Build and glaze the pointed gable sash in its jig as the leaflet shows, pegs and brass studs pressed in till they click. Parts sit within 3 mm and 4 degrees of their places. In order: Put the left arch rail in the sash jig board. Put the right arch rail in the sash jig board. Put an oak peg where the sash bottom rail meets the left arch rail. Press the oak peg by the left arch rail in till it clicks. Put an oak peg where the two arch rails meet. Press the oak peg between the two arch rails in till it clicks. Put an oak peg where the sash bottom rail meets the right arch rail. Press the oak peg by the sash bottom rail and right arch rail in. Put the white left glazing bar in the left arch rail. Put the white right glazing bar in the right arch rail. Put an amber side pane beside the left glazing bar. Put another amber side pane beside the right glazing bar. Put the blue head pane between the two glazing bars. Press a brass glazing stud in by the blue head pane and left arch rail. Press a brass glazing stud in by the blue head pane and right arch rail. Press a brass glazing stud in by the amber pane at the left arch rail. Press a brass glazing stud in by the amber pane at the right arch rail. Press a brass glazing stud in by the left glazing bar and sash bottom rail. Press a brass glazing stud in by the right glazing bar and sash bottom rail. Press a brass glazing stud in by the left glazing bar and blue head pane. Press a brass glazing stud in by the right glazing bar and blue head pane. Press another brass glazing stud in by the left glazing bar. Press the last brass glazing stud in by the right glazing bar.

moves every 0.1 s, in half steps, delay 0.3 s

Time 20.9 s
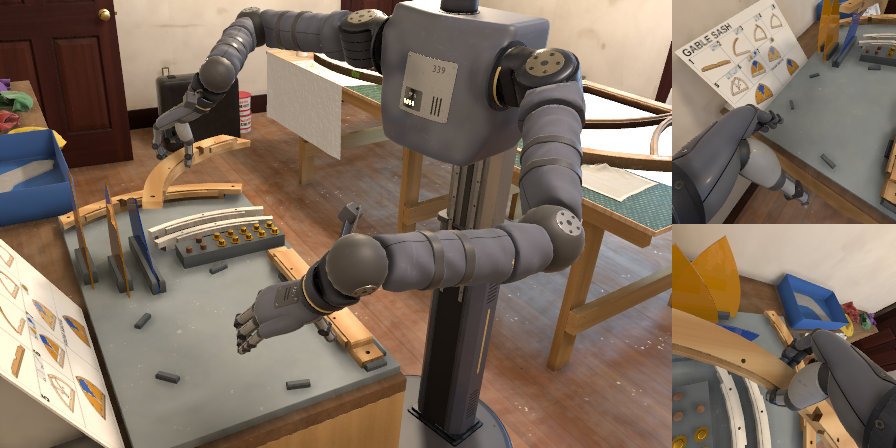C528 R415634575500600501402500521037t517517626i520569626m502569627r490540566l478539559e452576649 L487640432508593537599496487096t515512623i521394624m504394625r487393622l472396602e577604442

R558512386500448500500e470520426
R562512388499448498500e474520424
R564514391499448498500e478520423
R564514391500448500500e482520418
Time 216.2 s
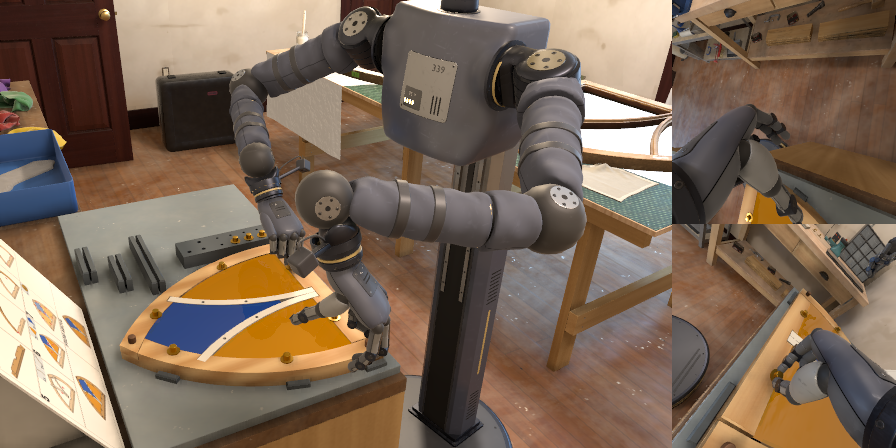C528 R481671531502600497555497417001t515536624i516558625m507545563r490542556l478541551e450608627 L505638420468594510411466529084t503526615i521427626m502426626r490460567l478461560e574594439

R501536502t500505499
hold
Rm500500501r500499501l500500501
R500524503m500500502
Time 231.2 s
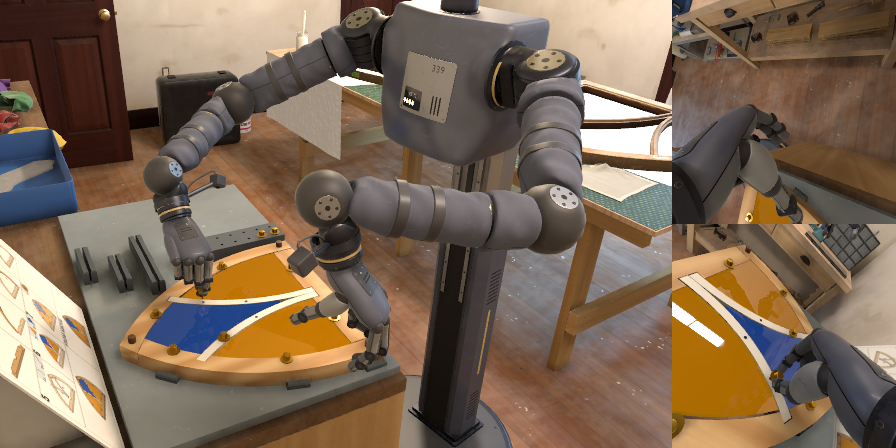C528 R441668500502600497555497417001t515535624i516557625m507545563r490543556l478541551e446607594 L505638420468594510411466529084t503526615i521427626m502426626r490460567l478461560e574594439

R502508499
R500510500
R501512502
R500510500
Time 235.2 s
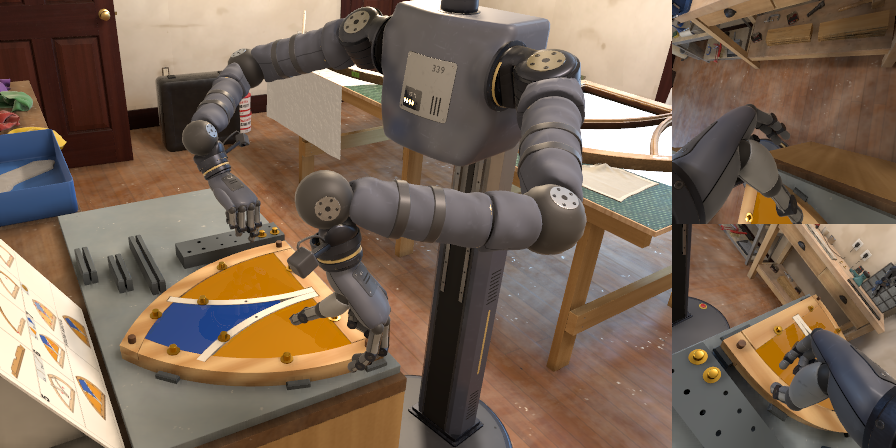C528 R456663546502600498577497437011t515528624i515565625m506543574r490540566l479539560e449598634 L505638420468594510411466529084t503526615i521427626m502426626r490460567l478461560e574594439

R509542529
R502538509502498499500
R500522500
hold
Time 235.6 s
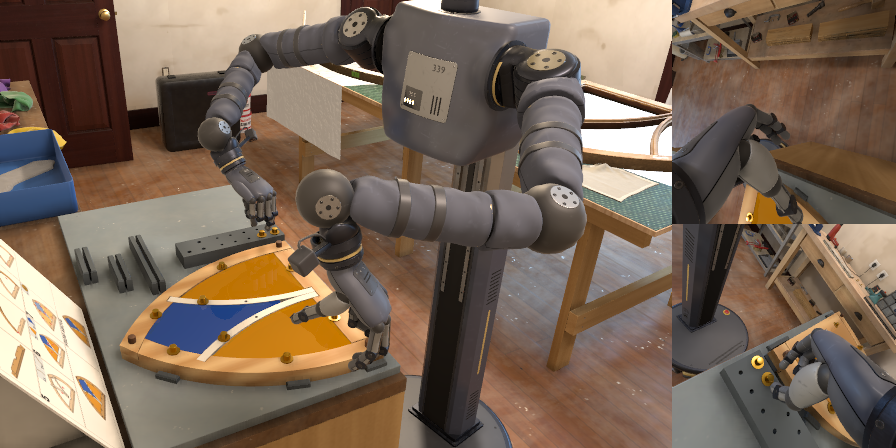C528 R463668565503600497585496447011t515528624i515565625m506543574r490540566l479539560e454592647 L505638420467594510411466529084t503526615i521427626m502426626r490460567l478461560e574594439

hold
R498502501t500503500i500497500
Rt500504500i500496500
R498502501
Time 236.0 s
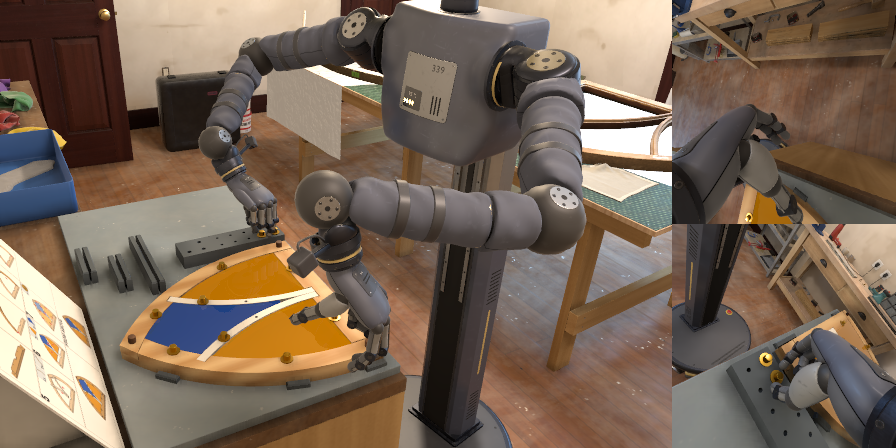C528 R463672566503600498585496448011t515528624i515565625m506543574r490540566l479539560e454594647 L505638420468594510411466529084t503526615i521427626m502426626r490460567l478461560e574594439

Rt500504500i500496500
Ri500496500
Rt500504500i500496500
Rt500504500
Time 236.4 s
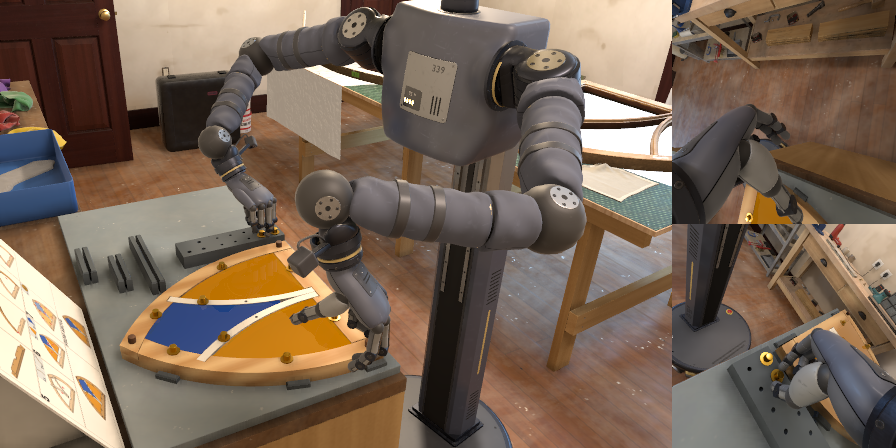C528 R463672566503600498585497448007t515530624i516562625m506543574r490540566l479539560e454593647 L505638420468594510411466529084t503526615i521427626m502426626r490460567l478461560e574594439

Rt500505500i500501500
R500498500t500502499i500497499
R500494500t500506498i501493498m500500498r500500498l500500498
R500488500t501509496i502488496m500500497r500500497
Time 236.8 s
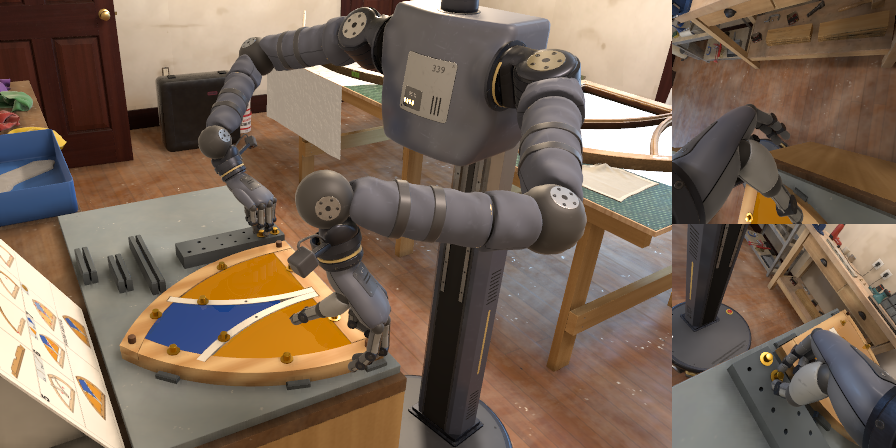C528 R463672566503600498585497448003t515533624i516559626m506543574r490540566l479539560e454593647 L505638420468594510411466529084t503526615i521427626m502426626r490460567l478461560e574594439

R500482500t501510497m500500497l501500497
R500478500t501510497m500500497r500500497
R502474499m500500497r500500497l501501498
R500468497m500500497l500500498e496482501
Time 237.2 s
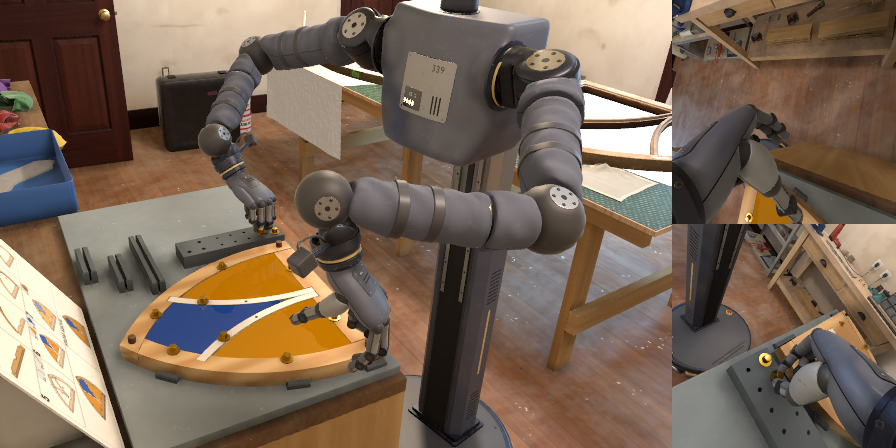C528 R463670566503600498585497448001t515534624i516557625m506543572r490540564l478539558e454593647 L505638420468594510411466529084t503526615i521427626m502426626r490460567l478461560e574594439

R501464489500502500500m500500497r500500497l500500498
R503472455500508500500
R507486420500514500500m500500497r500500497l500501498
R508494390500518500500
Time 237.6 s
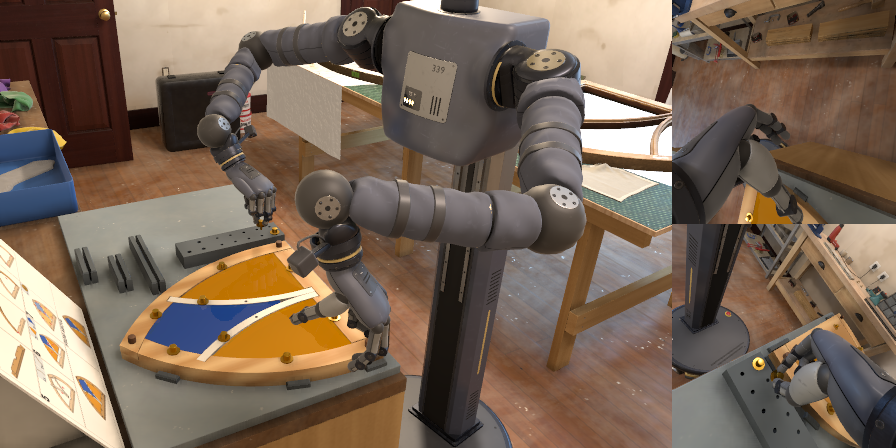C528 R463664566503600498585497448001t515535624i516557625m507544569r491540561l479540555e454590648 L505638420468594510411466529084t503526615i521427626m502426626r490460567l478461560e574594439

R507498374500520500500m500500497r499501498l500501498
R509500367500520500500
R511500369500522500500
R511498369498522501500t502510497m500501498r500501499l500501499e485530394
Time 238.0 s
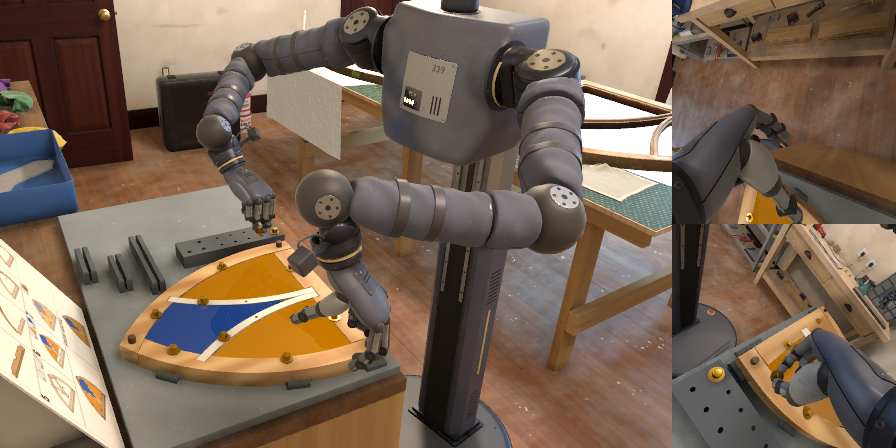C528 R464661547503600498579497439001t515535624i516557625m507544566r491540558l479541553e450595639 L505638420468594510411466529084t503526615i521427626m502426626r490460567l478461560e574594439

R511498369498522501500e491522392
R509500370498522501500e498520391
R509502373498522501500r500501499l500500499e506518391
R508510387498518501500e511516403
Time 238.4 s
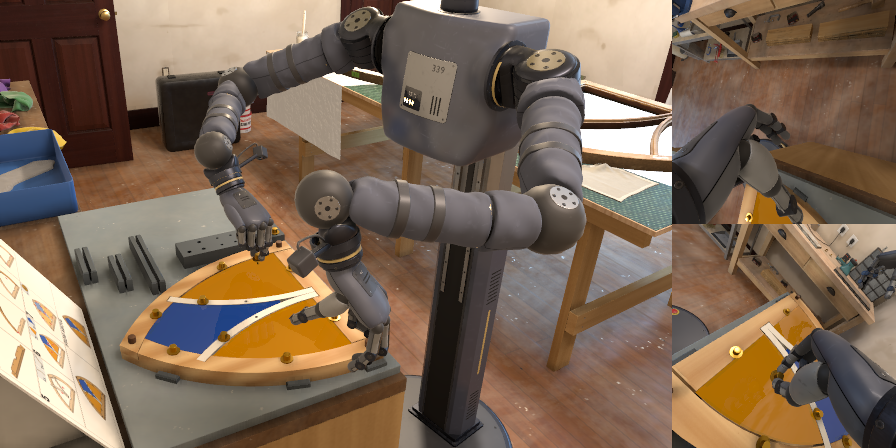C528 R466661519503600498569497427001t515535624i516557625m507544563r490541557l478541552e446605617 L505638420468594510411466529084t503526615i521427626m502426626r490460567l478461560e574594439

R506516410498514501500
R502528448498510501500
R500532482
R500524500
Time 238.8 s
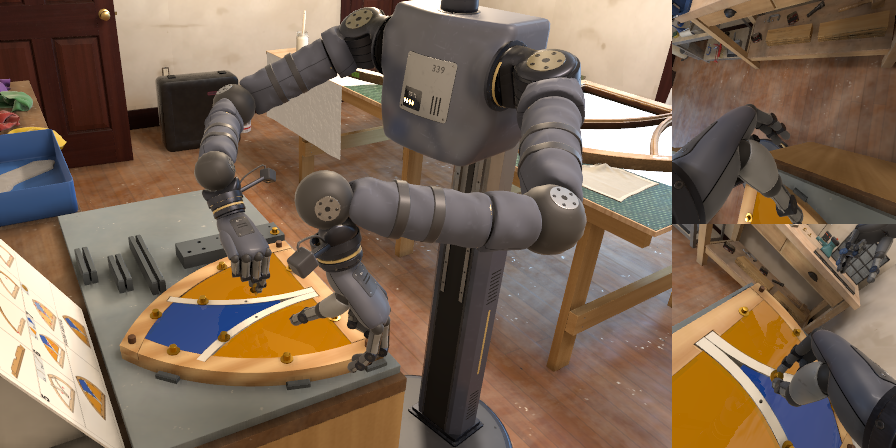C528 R468662496503600498559497419001t515535624i516557625m507545563r490542556l478542551e446608594 L505638420468594510411466529084t503526615i521427626m502426626r490460567l478461560e574594439

hold
hold
hold
R500502500
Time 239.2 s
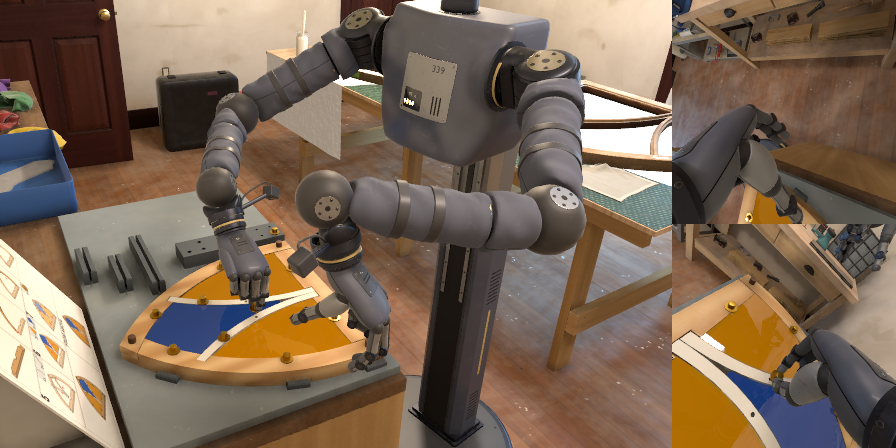C528 R468667489502600497555496417001t515535624i516557625m507545563r490542556l478542551e449611587 L505638420468594510411466529084t503526615i521427626m502426626r490460567l478461560e574595439

R501504502
R503508500
R502510499
R500512500
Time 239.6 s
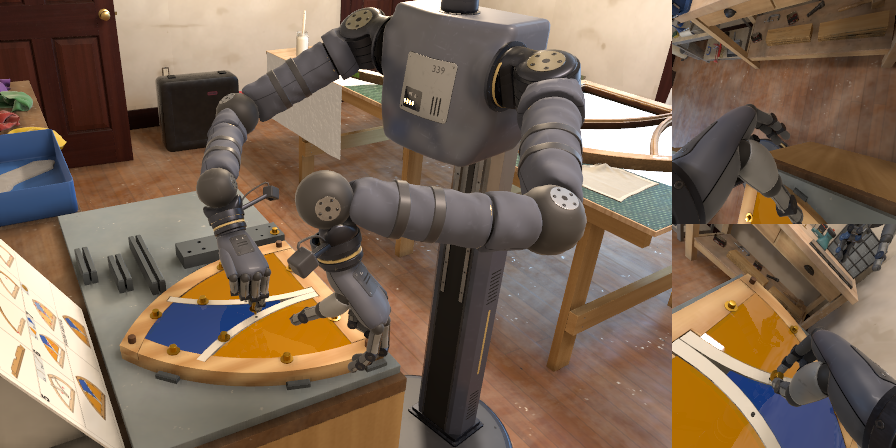C528 R468668489502600497555496416001t515535624i516557625m507545563r490542556l478542551e449611587 L505638420468594510411466529084t503526615i521427626m502426626r490460567l478461560e574595439

R498512501
hold
R500502500
hold
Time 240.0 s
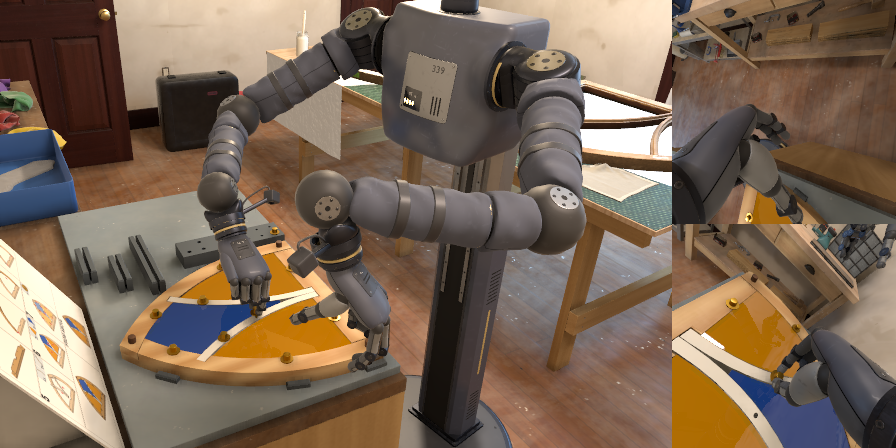C528 R468670489502600497555496417001t515535624i516557625m507545563r490542556l478542551e449612587 L505638420468594510411466529084t503526615i521427626m502426626r490460567l478461560e574595439

hold
R500506500t501508498r500501500
R500512500t501507498i501492497
R500518500t501506499i501493498
R501522502t501506499i501494499
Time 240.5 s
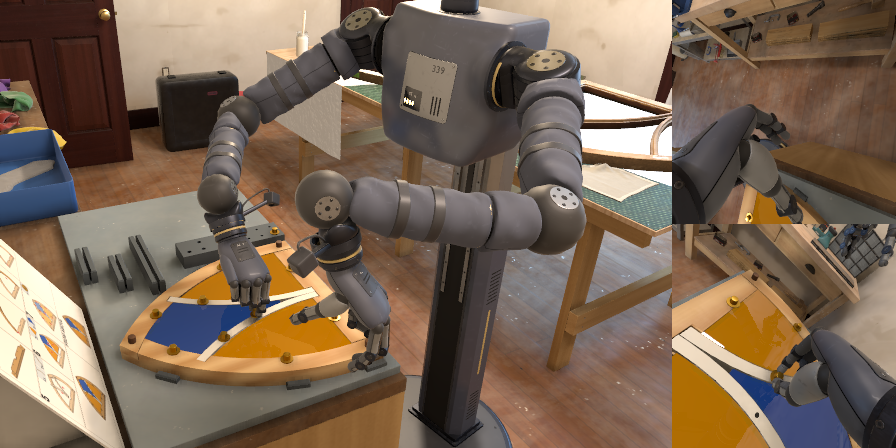C528 R468671489502600497555496417001t515535624i516557625m507545563r490542556l478542551e450613587 L505638420468594510411466529084t503526615i521427626m502426626r490460567l478461560e574595439

R500530503t501505499i501495499m500500501l501500501
R500536503i501496499r500499501
R500536503t500505499m500500502
R500534503r500499501l500499501
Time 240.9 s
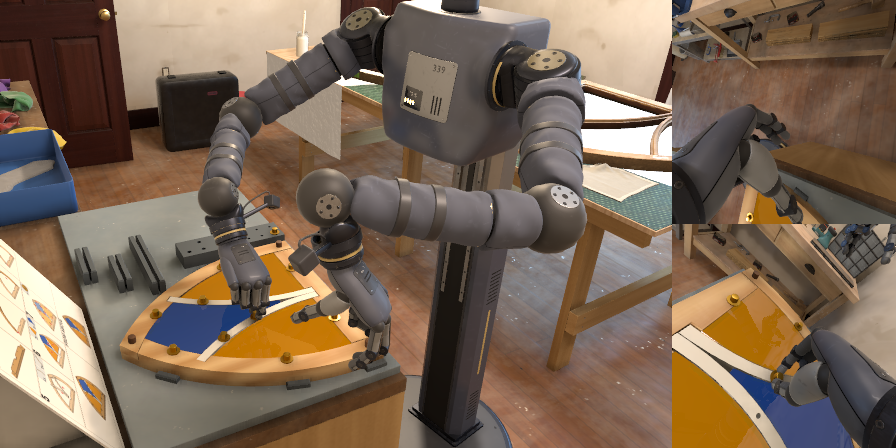C528 R468672489502600496555496416002t515534624i516556625m507545562r490543556l478542551e450614587 L505637420467594510411466529084t503526615i521427626m502426626r490460567l478461560e574594439

R500522503m500500502
R500510503r500500501
R500500503l501500501
R500492503
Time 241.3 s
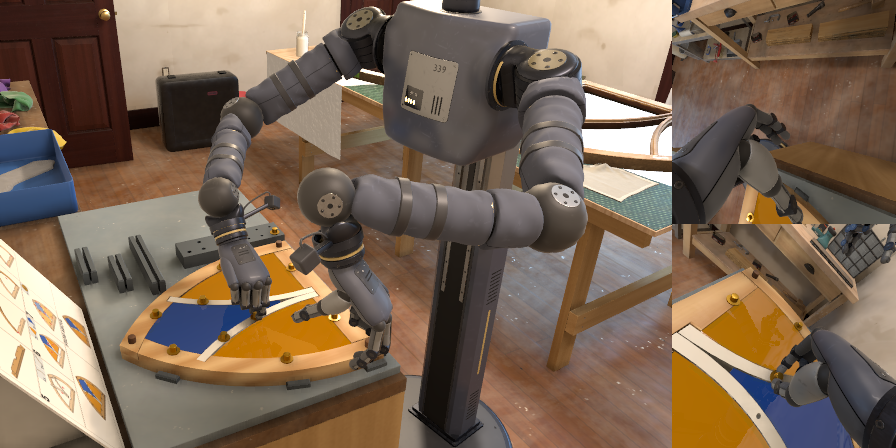C528 R468672488502600496555496416002t516534624i517556625m507545564r490542557l478541552e450614586 L505637421467594510411466529084t503526615i521427626m502426626r490460567l478461560e574595439

R500486503t500504499
R500482500
R500484500
Rt500504499i500497499
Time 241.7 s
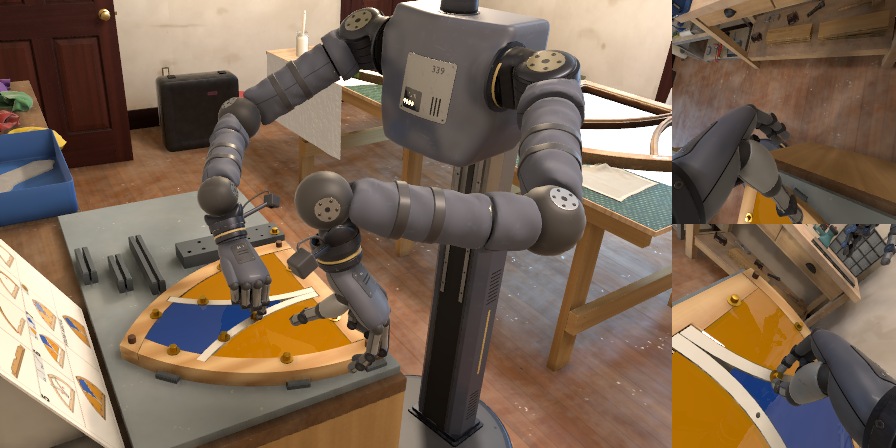C528 R468672489502600497555497417002t515534624i516557625m507545565r490542558l479541553e450614587 L505638420468594510411466529084t503526615i521427626m502426626r490460567l478461560e574595439

Rr500500501
Rt500499501i499505501m499499509r500498508l500498507
R500498500t499497501i499504501m500499506r500499505l500499504
R501484504t499495501i499505501m500500504l500499503
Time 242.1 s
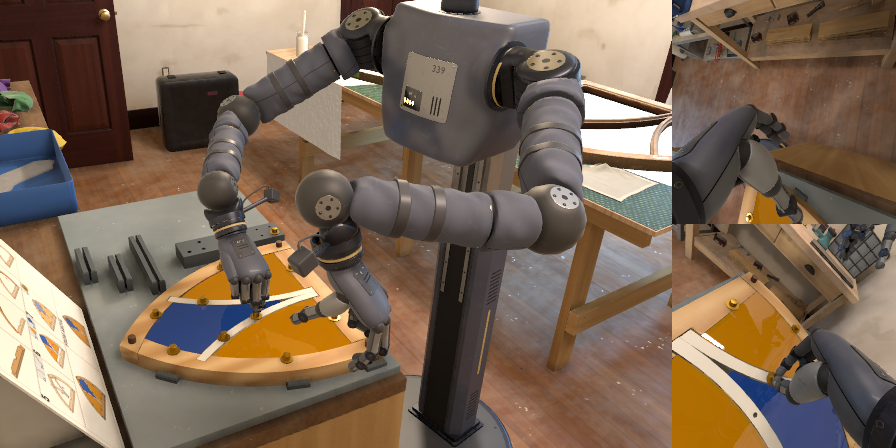C528 R468669489502600497555496417000t516538623i517552624m507545565r490542558l479541553e449613587 L505638420467594510411466529084t503526615i521427626m502426626r490460567l478461560e574595439

R500472516500498500500t500493501i499507501m500500502r500500502l500500502
R501474547500492500500t500492500i499509500e483480541
R502484578500488500500i499508500
R501492605500484500500m500500501
